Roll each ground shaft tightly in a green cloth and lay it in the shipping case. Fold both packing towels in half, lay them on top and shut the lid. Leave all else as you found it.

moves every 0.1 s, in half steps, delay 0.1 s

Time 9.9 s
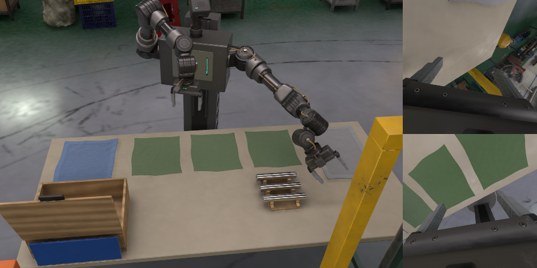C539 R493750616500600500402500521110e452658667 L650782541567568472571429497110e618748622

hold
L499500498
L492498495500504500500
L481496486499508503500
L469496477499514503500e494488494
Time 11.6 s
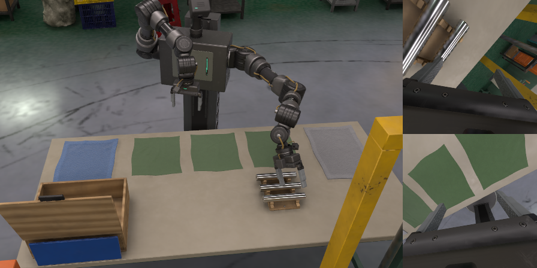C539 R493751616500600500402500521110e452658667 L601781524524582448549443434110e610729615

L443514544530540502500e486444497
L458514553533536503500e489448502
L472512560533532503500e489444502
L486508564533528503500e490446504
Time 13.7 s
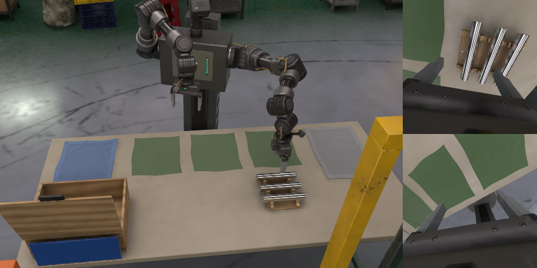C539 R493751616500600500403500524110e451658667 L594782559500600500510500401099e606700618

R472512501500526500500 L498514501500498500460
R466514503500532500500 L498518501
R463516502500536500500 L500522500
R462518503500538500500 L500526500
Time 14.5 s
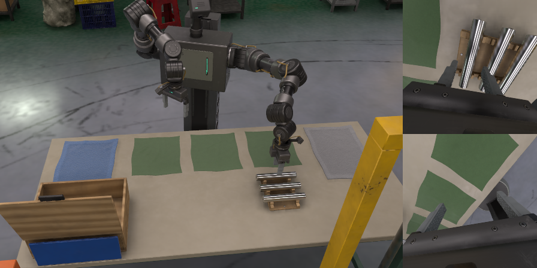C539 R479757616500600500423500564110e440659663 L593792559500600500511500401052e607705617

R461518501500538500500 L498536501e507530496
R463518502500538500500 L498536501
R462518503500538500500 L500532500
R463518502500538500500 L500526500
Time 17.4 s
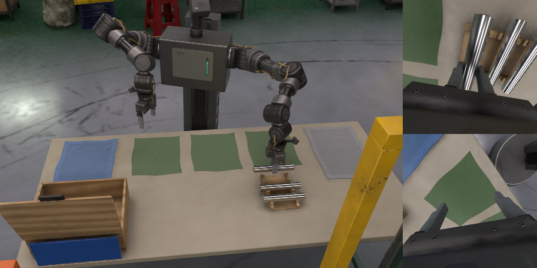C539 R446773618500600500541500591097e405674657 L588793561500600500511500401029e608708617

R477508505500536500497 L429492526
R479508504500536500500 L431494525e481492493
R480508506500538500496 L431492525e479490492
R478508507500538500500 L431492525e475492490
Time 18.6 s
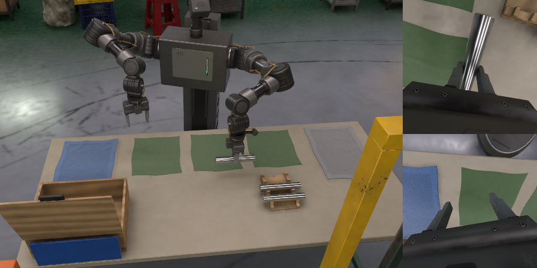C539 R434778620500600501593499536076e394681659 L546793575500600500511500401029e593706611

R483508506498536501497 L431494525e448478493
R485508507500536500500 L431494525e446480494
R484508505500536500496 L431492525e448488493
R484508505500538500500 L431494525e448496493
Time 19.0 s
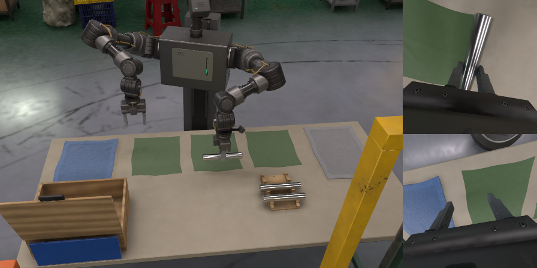C539 R431780621500600500599500511069e390682659 L532793579500600500512500401029e583703609

R484508505500538500497 L431494525e449496495
R487510506500536500500 L433494526e447498496
R487510506500536500497 L431492525e446498497
R487510506500536500500 L431494525e444500498
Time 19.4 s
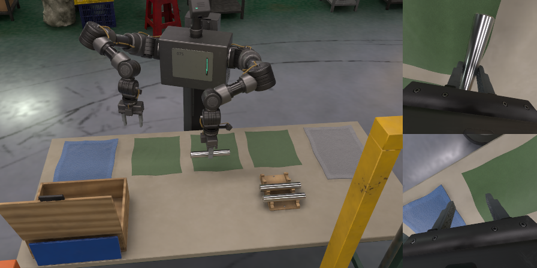C539 R428782621500600500599500486063e388685660 L519794584500600500511500401029e573703608

R487510506500538500497 L431494525e442500499
R489510505500536500500 L431494525e442498502
R490508506500536500496 L431494525e440500503
R490510506500536500500 L432494524500502500500e439502505
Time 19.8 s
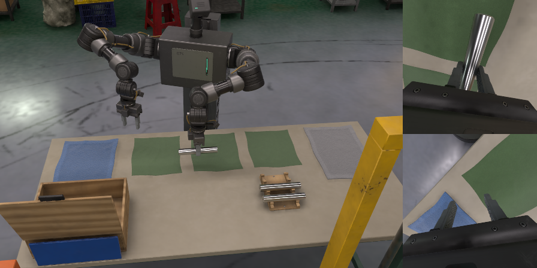C539 R426784622500600501592500461056e385687660 L504794589500600500511500401029e561704607

R490510506498538501497 L432494524e440502507
R492510505498538501500 L431494525e440500510
R492508505500536500497 L431494525e437500512
R492510505500536500500 L431494525e436500515
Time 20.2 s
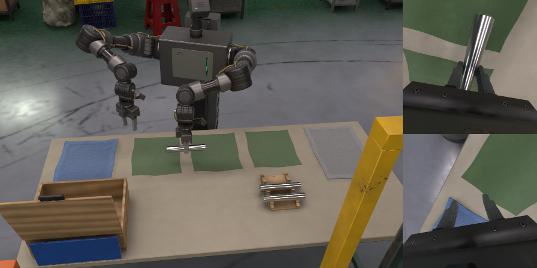C539 R424786623500600500579500438050e383689661 L491794593500600500511500401029e548705608

R492510505500536500496 L431494525e437502517
R494512506500536500500 L432494524e436502519
R494510506500538500497 L433494526e436502522
R494510506500538500500 L432494527e435504525
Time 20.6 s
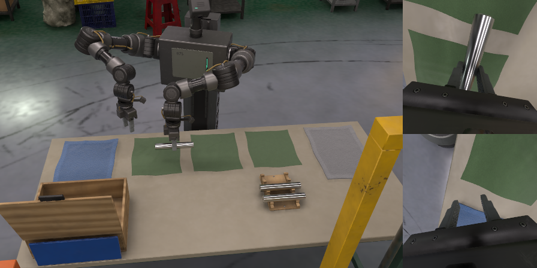C539 R422789624500600500561500420043e381691661 L477794598500600500511500401029e535706612

R493510504500536500497 L431494525e435506528
R493510504500536500500 L431498525e434508530
R492510505500536500497 L437506524e438512530
R494510506500534500500 L452522518e450524522
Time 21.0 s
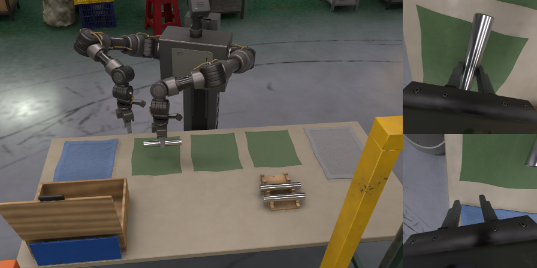C539 R421791624500600500538500408037e379693661 L463795603500600501511501401029e522708617

R494510506500532500500 L467534512498500501500e466528514
R498506504498528501500 L486540504e482528505
R497504502498522501497 L498534501e494522499
R499502503500516500500 L501524502e494520499
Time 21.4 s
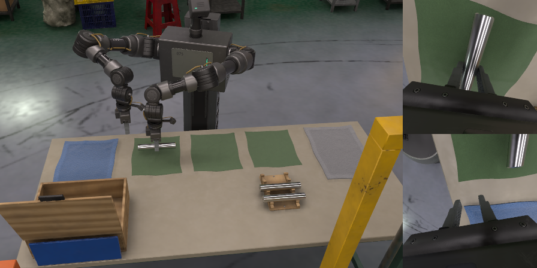C539 R420793625500600500518500402034e378695661 L457803605500600500511500401029e514714620

R498502504500512500500 L501514502e497512499
R499500503 L501504502e500500500
hold
hold
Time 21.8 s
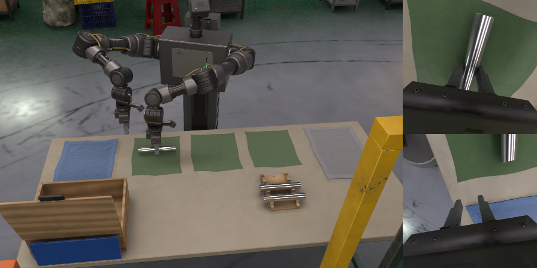C539 R419793625500600499511499401034e377696662 L457807605500600500511500401029e514717620

hold
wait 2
R501498502 L499490503
hold
hold
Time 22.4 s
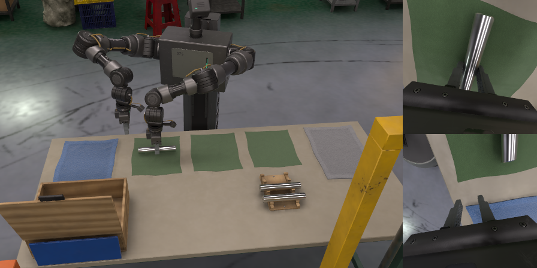C539 R419793625500600499511499401034e377696662 L457807605500600500511500401029e514716620

hold
L501494502
L501496502
L501498502
L502498499
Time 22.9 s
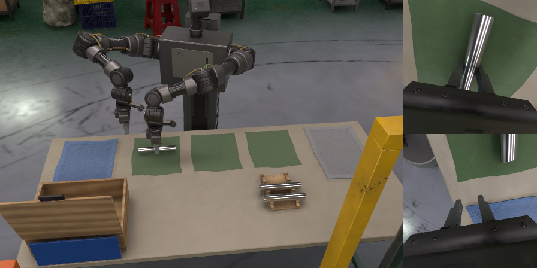C539 R419793625500600499511499401034e377696662 L457807605500600500511500401029e514716620

L502500499
L500500500
L501500502
L501498502
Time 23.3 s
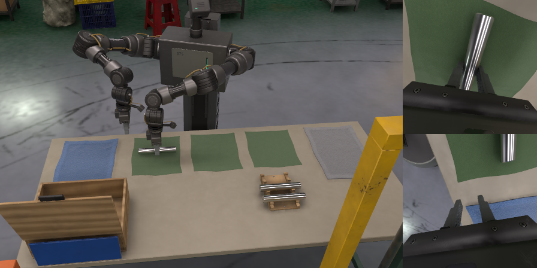C539 R419793625500600499511499401034e377696662 L457808605500600500511500401029e514717620

L503498501
L502498499
L502500499
L500500500
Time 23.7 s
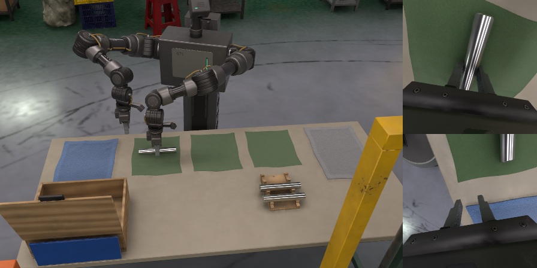C539 R419793625500600499511499401034e377696662 L457809605500600500511500401029e514718620

L501494502
hold
hold
hold
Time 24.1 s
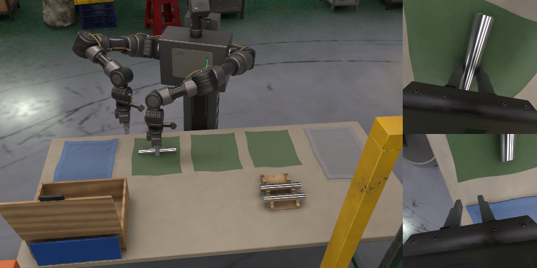C539 R419793625500600500511499401034e377696662 L458809605500600500511500401029e514718619

hold
hold
L500494500500500500510
L500500500500500500504
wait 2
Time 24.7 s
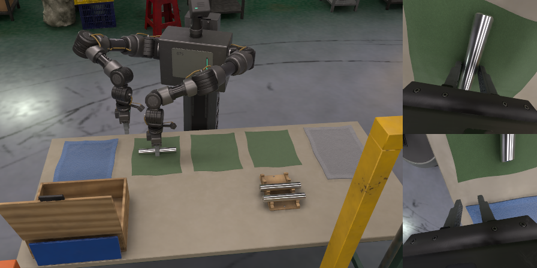C539 R419793626500600499511499401034e377696662 L457809605500600500511500401039e514718620

L501500502500500500506
hold
hold
hold
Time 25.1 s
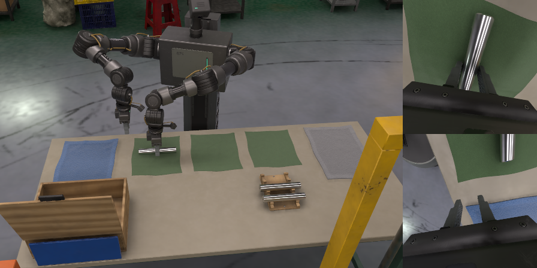C539 R419793626500600499511499401034e377696662 L458809605500600500511500401039e514718619

L500500500
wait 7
L500500500
hold
hold
L500494500
L500484500
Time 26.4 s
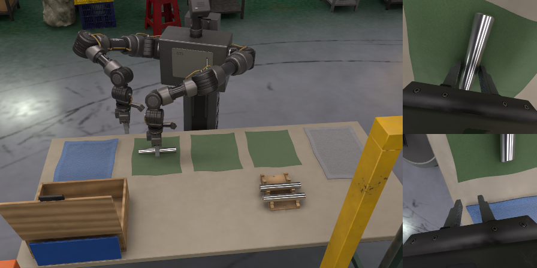C539 R419793626500600499511499401034e377696662 L457809605500600500511500401039e514718620

L500472500
L501464502
L505456508
L512456519
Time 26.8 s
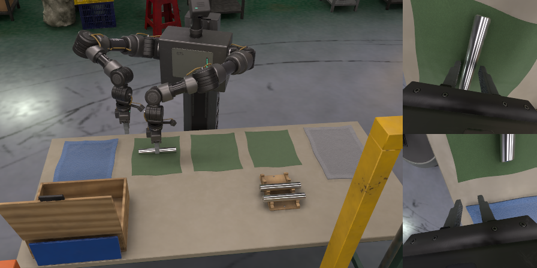C539 R419793626500600499511499401034e377696662 L458804605500600500511500401039e514715620

R508502502 L521470536
R518504503 L532488553
R532508501 L538498563e537484484
R542512502 L539502565500500500495e530474491
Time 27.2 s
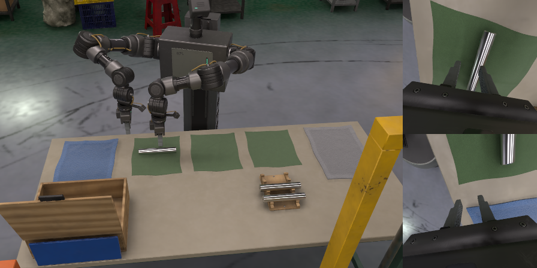C539 R421794626500600499511499401034e378696661 L462799613500600500511500401039e519711618

R555516505 L538504566e526476493
R563520505 L536506565502500499500e521492492
R562532503 L532518553e515510490
R552544503 L524532542e506522491
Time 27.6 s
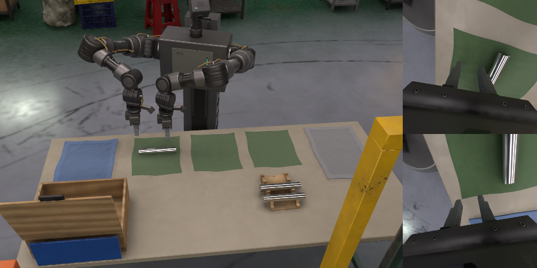C539 R432797627500600499511499401034e385698655 L469800626500600499511499401034e525707616

R530550502 L512540523e498528494
R512548500 L504540510e497526495
R502538499 L499532503
R500526500500500500500 L500522500
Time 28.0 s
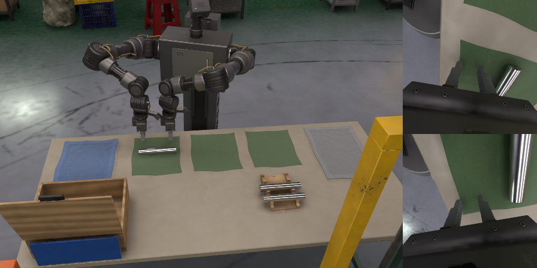C539 R438807627500600500511500401034e390704648 L472807630500600500511500401034e525712614

R500512500 L500512500
hold
hold
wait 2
R500500500
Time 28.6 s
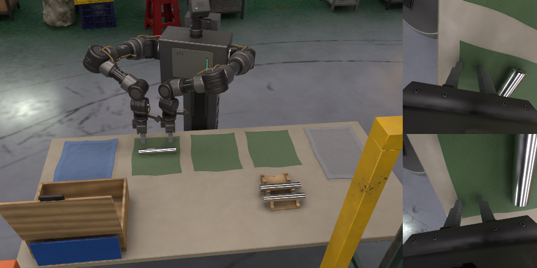C539 R438809627500600500511500401034e390707647 L472809630500600500511500401034e524714614

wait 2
R500502500 L500502500
R500506500 L500504500
R500508500 L500508500
R500508500 L500508500
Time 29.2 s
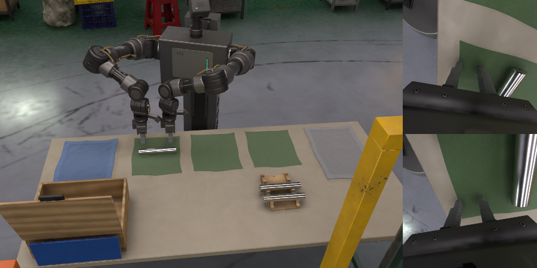C539 R438810627500600500511500401034e390707647 L472810630500600500511500401034e524714614

R500508500 L501508502
R500508500
hold
hold
R501506497500500500496 L502506499500500500496
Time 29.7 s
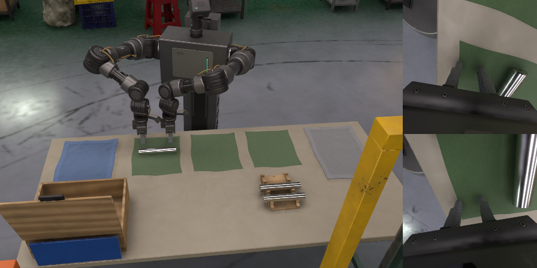C539 R438811627500600500511500401034e391708647 L472810630500600500511500401034e524715614

R500506496 L501506497
R501504494500500500492 L501506494500500500492
R500504493 L501504494
R500504493500500500496 L500504493500500500496
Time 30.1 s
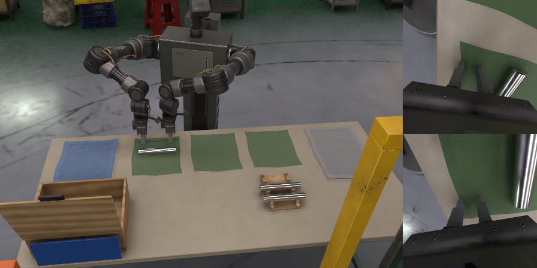C539 R438811626500600500511500401026e391708647 L472810630500600500511500401026e525715614

R500506493 L500506493
R500506493500500500496 L503506493500500500496
R500504493 L503506493
R500504493499500498496 L502506492499500498495
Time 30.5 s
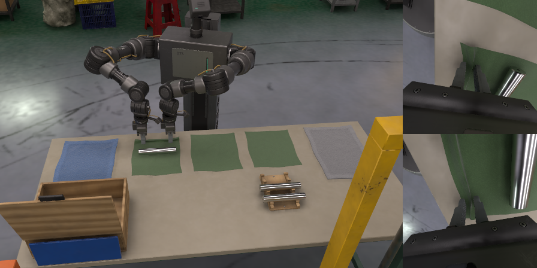C539 R438811625500600500511500401018e391708646 L472810629500600500511500401018e525715614

R500506493 L502506492
R500506493500500500495 L500506493500500500496
R500506493 L502506492
R501506490500500500495 L501506490500500500495
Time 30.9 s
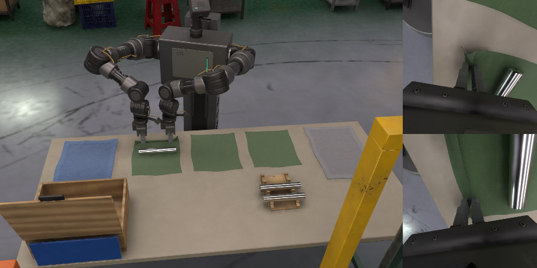C539 R438811624500600500511500401009e391708646 L472810628500600500511500401009e525715614

R501504490500500500495 L502506489500500500495
R500506493
hold
hold
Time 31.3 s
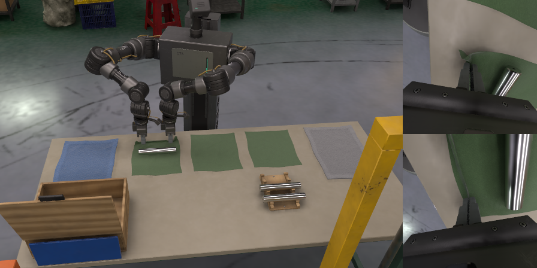C539 R438811623500600500511500401002e392708646 L472810627500600500511500401004e526715613

L502506496499500498490
hold
hold
R498502497 L502502496
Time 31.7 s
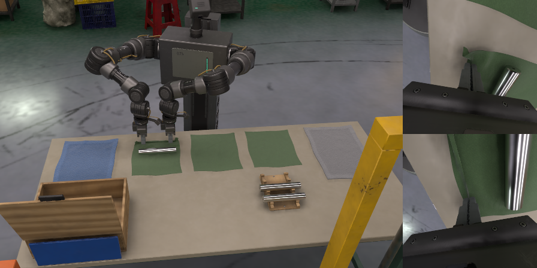C539 R438811623500600500511500401002e392708646 L472810626500600500511500401002e526715613

R498496494 L501496494500498500500
R499488491 L502488492
R501480490 L503480493
R502474489497500499500 L504474491
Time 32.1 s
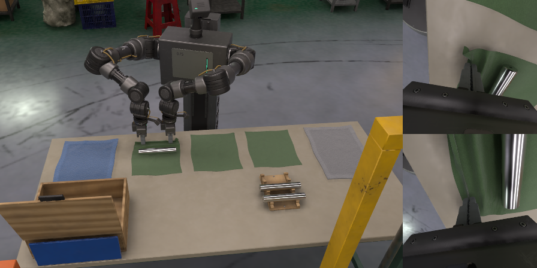C539 R438809622500600501511501401002e392708646 L472809625500600500511500401002e526714613

R501472487 L502472489
R500472486 L502472485
R501472483 L501472483
R502474480 L502474480
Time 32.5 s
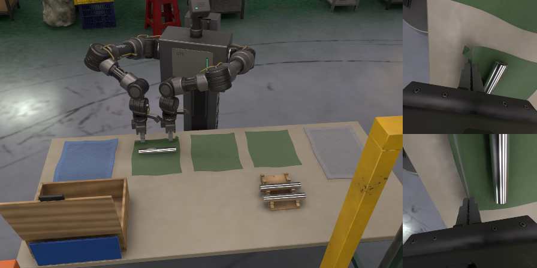C539 R439804619500600499511499401002e392704647 L473803623500600500511500401002e528711613

R503476479 L503476479
R502478477 L504478476
R503478475 L504480473
R503482472 L503484472
